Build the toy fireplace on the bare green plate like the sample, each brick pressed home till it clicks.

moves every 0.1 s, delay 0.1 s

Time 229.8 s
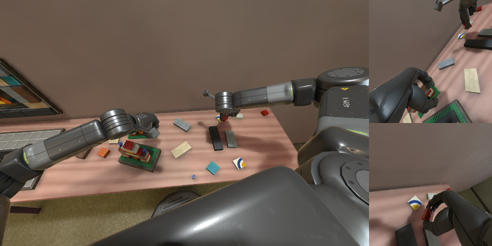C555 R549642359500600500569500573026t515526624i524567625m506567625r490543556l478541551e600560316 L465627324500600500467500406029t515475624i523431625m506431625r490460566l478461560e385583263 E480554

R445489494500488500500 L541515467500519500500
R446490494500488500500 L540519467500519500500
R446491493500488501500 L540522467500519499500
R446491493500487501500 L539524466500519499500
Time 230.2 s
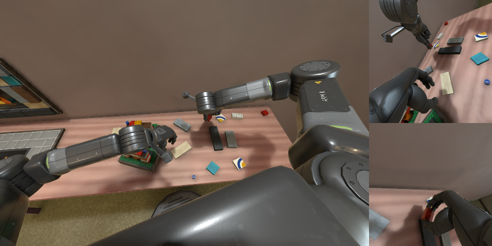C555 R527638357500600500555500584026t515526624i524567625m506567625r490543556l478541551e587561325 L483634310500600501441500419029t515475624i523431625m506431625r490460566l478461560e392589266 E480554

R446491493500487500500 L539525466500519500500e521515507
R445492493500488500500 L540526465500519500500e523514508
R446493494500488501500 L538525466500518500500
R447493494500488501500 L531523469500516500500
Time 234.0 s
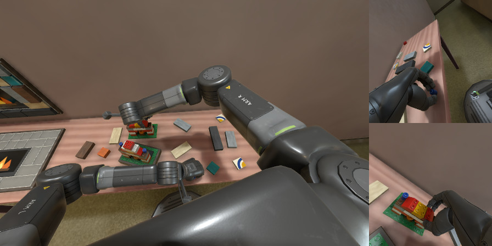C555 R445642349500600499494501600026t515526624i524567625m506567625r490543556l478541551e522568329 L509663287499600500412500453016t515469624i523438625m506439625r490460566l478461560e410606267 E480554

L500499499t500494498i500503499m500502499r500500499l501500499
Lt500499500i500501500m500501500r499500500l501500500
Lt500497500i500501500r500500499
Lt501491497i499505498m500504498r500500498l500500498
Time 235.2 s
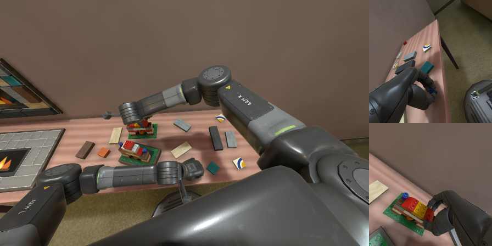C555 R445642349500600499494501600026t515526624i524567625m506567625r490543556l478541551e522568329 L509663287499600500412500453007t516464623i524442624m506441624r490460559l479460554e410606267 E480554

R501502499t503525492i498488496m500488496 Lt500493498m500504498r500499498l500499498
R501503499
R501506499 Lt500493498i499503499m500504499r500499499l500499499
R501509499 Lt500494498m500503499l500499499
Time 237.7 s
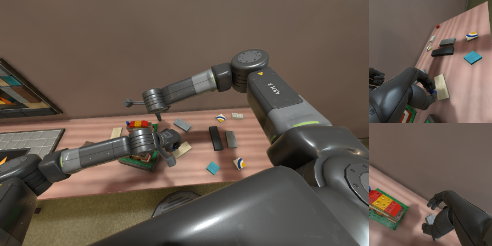C555 R471631354499600500497500600043t515517624i523576626m507576625r490540565l479539560e545559335 L484640315500600501438501422008t515464623i523441625m506441625r490457556l478458551e395591268 E480554

R554505511 L467486536501484500500
R553507511500502499500 L467488536501484500500
R555509511500502499500 L467490536501484500500e495490501
R554510511500503500500 L467492535501485500500e496491502
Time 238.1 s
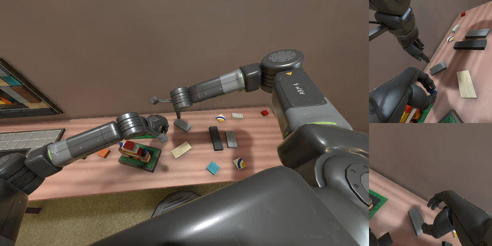C555 R494633359499600500501500600043t515517624i523576626m507576625r490540566l479539560e566558333 L470635330500600502458502409008t515464623i523441625m506441625r490457556l478458551e392588267 E480554

R555511511500503500500 L467494535501485500500e498493503
R554512510500502499500 L470498532501486500500t499494498
R554512511500502499500 L475502527501488500500
R554513511500502500500 L481507519501491499500
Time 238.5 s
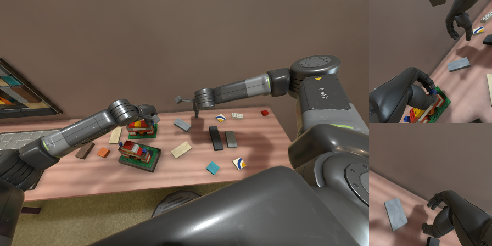C555 R517638364500600500504500600043t515517624i523576626m507576625r490540566l479539560e585558326 L457633345500600503477503403008t515464623i523442625m506441625r490457556l478458551e391585268 E480554

R555513511500503500500 L488511511501495500500
R553512511501503500500 L495510504501497500500
R553512511501503500500e527498478 L498507500500499500500
R553513510e523498479
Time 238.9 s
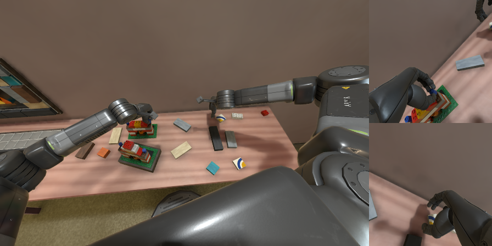C555 R540644369499600500508500600043t515517624i523576626m507576625r490540566l479539560e600559316 L453638349501600503485503401008t514465623i523442625m506441625r490457556l478458551e392586268 E480554

R554512511500502500500
R553512511500503499500 L500499499
R553511511501503499500 L500500499
R551510510501502500500
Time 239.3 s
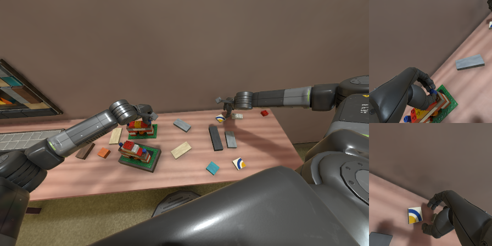C555 R562651375500600500511500599043t515517624i523576626m507576625r490540566l479539560e609559308 L453639350500600503484503401008t514465623i523442625m506441625r490457556l478458551e392587268 E480554

R544509508501502500500
R535508507
R521506504500501500500
R509503502
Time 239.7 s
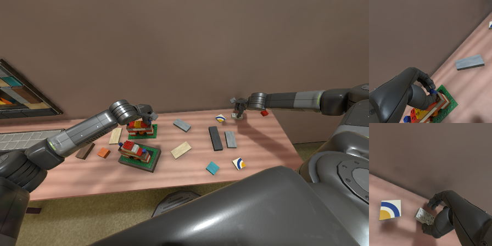C555 R580655378499600500514500599043t515517624i523576626m507576625r490540566l479539560e613559303 L453639350500600503484503401008t514465623i523442625m506441625r490457556l478458551e392587268 E480554

R502501500
R501500499
hold
hold
hold
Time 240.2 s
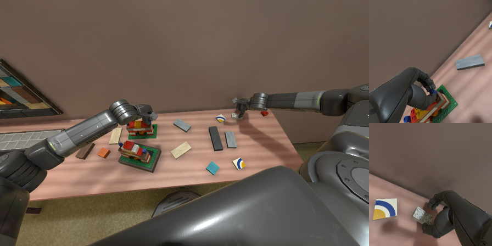C555 R582656379499600500514500599043t515517624i523576626m507576625r490540566l479539560e614560302 L453639350500600503484503401008t514465623i523442625m506441625r490457556l478458551e392587268 E480554

hold
hold
R498499498
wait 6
R499501500 L498500499
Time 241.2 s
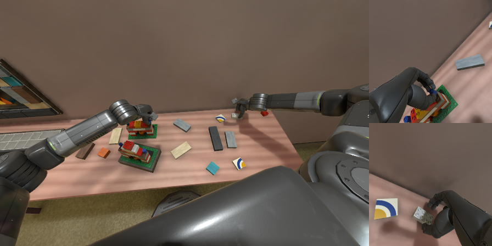C555 R581657379499600500514500599043t515517624i523576626m507576625r490540566l479539560e614560302 L453639350500600503484503401008t514465623i523442625m506441625r490457556l478458551e392587268 E480554

R499504500 L496501500
R499508499500500499500 L496502500
R499510499t500503500i500497500m500497500 L498503499
R499510499t500505500i500494500m500495500 L499503499
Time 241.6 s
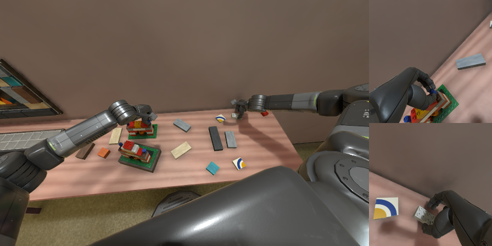C555 R581659379500600500514500599043t515517624i523576626m507576625r490540566l479539560e613561304 L452640350501600503484503401008t514465623i523442625m506441625r490457556l478458551e392587268 E480554

R500508499t500505500m500495500 L499504498t501491497i499504499m500505498
R500505499t500505500i500494500m500495500 L499505498t502484495i499507498m500508497r500500501
Rt500504500i500494500m500495500 L498506498t502484494i499508497
Rt500504500i500494500m500495500 L498507498t501484494i499509496m500509496r500499500
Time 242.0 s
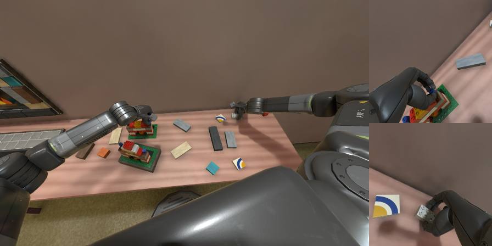C555 R581663379500600500514500599030t515523624i523568626m507569625r490540566l479539560e611563305 L451641350500600503484503401007t515463623i523442625m506441625r490458556l478458551e392588267 E480554

R499499499t500501500i500498500m499500500 L499505498i498509497
Rt501509498i500496499m499497499l500500499
Rt501517495i499493497m500494497r500500497l500500497 L499504498
Rt502523493i499489496m500490496l501500497
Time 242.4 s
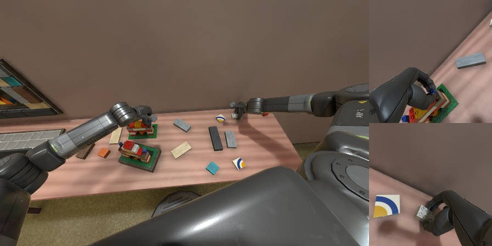C555 R581663379500600500514500599028t515524624i524567626m506568625r490540565l479539559e611563306 L451641350501600504484504401007t515464623i523442625m506441624r490457556l478458551e392588267 E480554

Rt502521494r500500497
Ri499488497m499490497r500500497l501501497 Lt501487496i499506498m500507498
Rt502521494 L499502498t500496498i500502499m500502499
Rr500500497l500500498 L499500499t500501500i500499500m500499500
Rr499500497l500500498 L500499499t500501500i500499500m500499500
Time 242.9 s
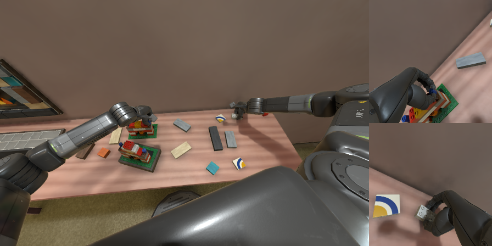C555 R581663379500600500514500599026t515525624i524566625m506567625r491540561l479540555e611563305 L451641350501600504484504401008t515464623i524442625m506441625r490457556l478458551e392588267 E480554

Lt500502500i500498500m500498500
L500497499t500502500i500498500m500498500
Rr500501498l500501499 L499495499499500500500t500502500i500497500m500497500
L499492499498500500500m500498500
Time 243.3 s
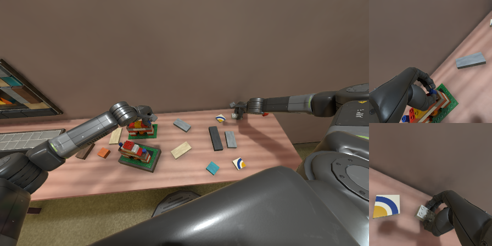C555 R581663379500600500514500599026t515525624i524566625m506567625r490540558l479540553e611563305 L452641350500600503484503401013t515467623i524440625m506439625r490457556l478458551e392588267 E480554

L499490499498500500500t500500502i500501501m500502501r500503510l501503509
Rr500502499l500501499 L499491499t500498502i500503501m500504501
L499494499t500497500i500504500m500504500
Li500502499m500501499
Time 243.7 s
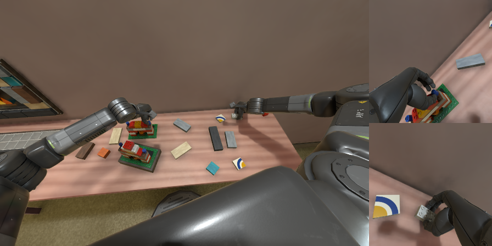C555 R581663379500600500514500599026t515525624i524566625m506567625r490541557l478541552e611563305 L451638350500600501484501401013t515467625i524439626m506439626r490460564l479461558e392586268 E480554

Lt501493498i500504499m500503499r500500499l500499499
Lt500499500i500502500m500502500r500500501l500499500
L499500499t500498500i500501500m500501500r500500501
L500501499t501491497i499504498m500504498r500500498l500500498
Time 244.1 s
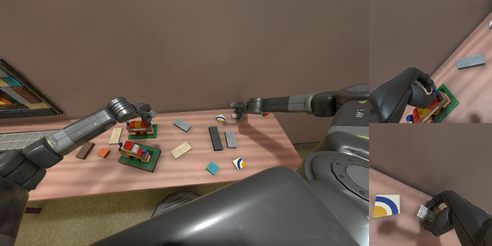C555 R581663379500600500514500599026t515525624i524566625m506567625r490543556l478541551e611563305 L451638350500600501484501401004t515462623i524444625m506443625r490460565l479461559e392586268 E480554

L500503499t500501500i500499500m501500500r500500499l500501500
L500505499t500497499i500502500m500502500r500500499l500500499
L499507498t500499500r500500499l500500499
L499508498499500500500r500499498l501499498
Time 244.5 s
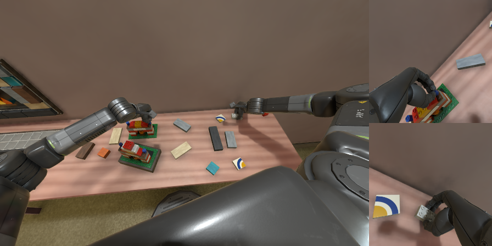C555 R581663379500600500514500599026t515525624i524566625m506567625r490543556l478541551e611563305 L451638350500600501484501401000t515460623i523446624m506445624r490460565l478461559e392587268 E480554

Lr500500498
L499505497t500503500i500494501m500495501
L499500497t500512501i501487502m500487501r500500502l500500502
L499496497t500518501i501486501m500486501r500500502
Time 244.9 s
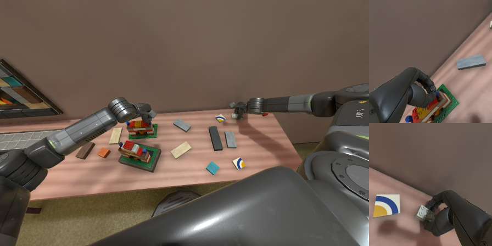C555 R581663379500600500514500599026t515525624i524566625m506567625r490543556l478541551e611563306 L451638351501600501484501401000t515460623i523447624m506445624r490460563l479460557e392587269 E480554

L499493499t500515501i501485501m500485501r500500502
L499490499i500490500m500492500r500500502l500501501e498492504
Re499497502 L500489499
L499490499
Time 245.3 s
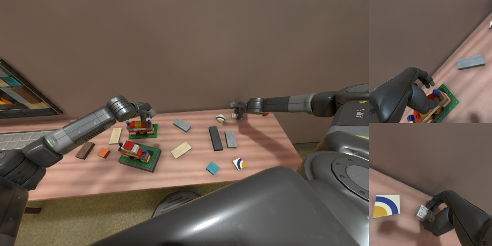C555 R581663379500600500514500599026t515525624i524566625m506567625r490543556l478541551e611563305 L451636350500600500484500401034t515478624i524430625m506428625r490460565l479461559e392585269 E480554

L500493499
hold
Li500501500
hold
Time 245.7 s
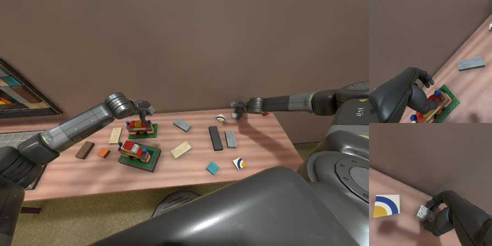C555 R581663379500600500514500599026t515525624i524566625m506567625r490543556l478541551e611562306 L451633350500600500484500401037t515479624i524428625m506427625r490460566l479461559e391583269 E480554

hold
R497489499 L497495498t500504500i500495500m500496500
R494480498i497488496m500490496 L493491496
R486474496 L483487493
R477474493 L472486489
